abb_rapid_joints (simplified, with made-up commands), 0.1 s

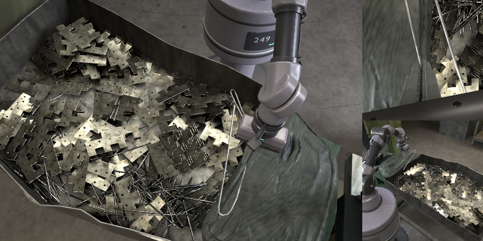R joints 21 58 59 -25 67 -2, 619 -246 200, 7 -12 -99, -56 -83 6, 4. Torso joints 14. Camera 953 -524 1042, -50 14 -86, 25 97 1
MoveAbsJ [20.5,58.2,58.8,-24.5,66.8,-1.7], v10, fine, tool0;
g_MoveTo 3.9;
Set_torso [14.1];

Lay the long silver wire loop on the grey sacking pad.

MoveAbsJ [16.2,62.7,49.2,-26.5,75.0,6.3], v400, fine, tool0;
g_MoveTo 0.0;
